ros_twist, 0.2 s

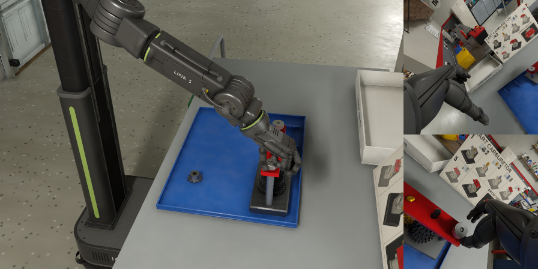R 613 -511 149, 0 0 -100, 100 -4 0, 39, tips 11 13 104, 20 64 105, 5 64 105, -8 34 56, -18 33 50. L 502 -101 485, 0 0 -100, -100 0 0, 81, tips 13 10 103, 18 -89 104, 3 -90 105, -11 -90 102, -24 -88 86. Base. Camera 644 -1301 797, -20 79 -58, 97 22 -4

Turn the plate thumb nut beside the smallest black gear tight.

right_twist: {linear: {x: -0.008, y: 0.086, z: 0.001}, angular: {x: 0.00, y: 0.00, z: 0.00}}
right_gripper: {position: 0.037}
right_thumb: {thumb_x: 0.000, thumb_y: 0.000, thumb_z: 0.000}
right_index: {index_x: 0.000, index_y: 0.000, index_z: 0.000}
right_middle: {middle_x: 0.000, middle_y: 0.000, middle_z: 0.000}
right_ring: {ring_x: 0.000, ring_y: 0.000, ring_z: 0.000}
right_little: {little_x: 0.000, little_y: 0.000, little_z: 0.000}
left_twist: {linear: {x: -0.004, y: -0.005, z: 0.001}, angular: {x: 0.00, y: 0.00, z: 0.00}}
left_gripper: {position: 0.081}
left_thumb: {thumb_x: 0.000, thumb_y: 0.000, thumb_z: 0.000}
left_index: {index_x: 0.000, index_y: 0.000, index_z: 0.000}
left_middle: {middle_x: 0.000, middle_y: 0.000, middle_z: 0.000}
left_ring: {ring_x: 0.000, ring_y: 0.000, ring_z: 0.000}
left_little: {little_x: 0.000, little_y: 0.000, little_z: 0.000}
cmd_vel: {linear: {x: 0.000, y: 0.000}, angular: {z: 0.00}}
